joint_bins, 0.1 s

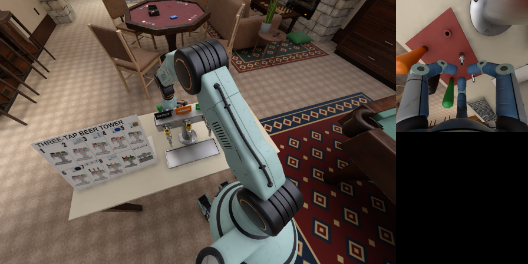R joints -5 43 81 -1 48 -102, 567 57 99, 0 0 -100, -31 95 1, 21, tips 0 -18 133, 16 9 133, -16 9 133. Torso joints 267. Base. Camera 33 177 741, 46 -26 -85, -49 -87 0

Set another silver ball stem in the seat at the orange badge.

128 131 128 128 125 128 38 128 128 128 128 128 128 128 128 128 128 128 128 128
